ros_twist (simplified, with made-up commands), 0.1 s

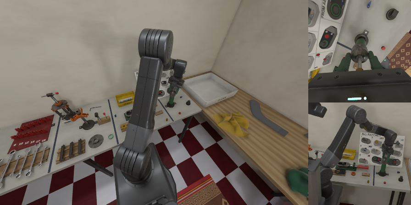R 470 -419 171, 7 5 -100, -81 -58 -8, 48. Camera -78 -32 719, 64 -25 -72, -36 -93 0

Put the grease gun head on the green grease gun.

twist: {linear: {x: 0.010, y: 0.004, z: -0.017}, angular: {x: -0.13, y: 0.18, z: -0.01}}
gripper: {position: 0.036}
